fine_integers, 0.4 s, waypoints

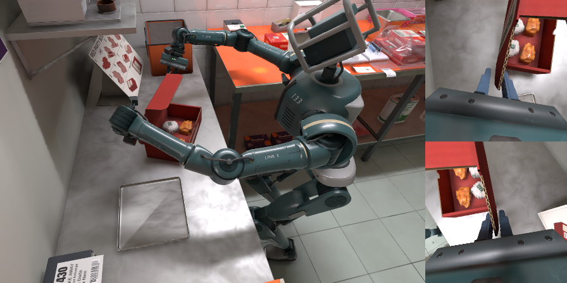R 614 -164 958, 19 50 -84, 98 -7 18, 15. L 641 178 955, 10 -53 -84, -98 8 -17, 23. Base. Camera 340 788 1588, 5 -70 -71, -99 -11 3
61429,-16422,95777,-20062,-19680,-7447,1469,64078,17759,95536,18294,-20852,6948,2348,0,0,0

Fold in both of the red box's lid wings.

61415,-16452,95789,-20060,-19680,-7447,869,64072,17759,95641,18306,-20848,6964,1586,-12,-1,0
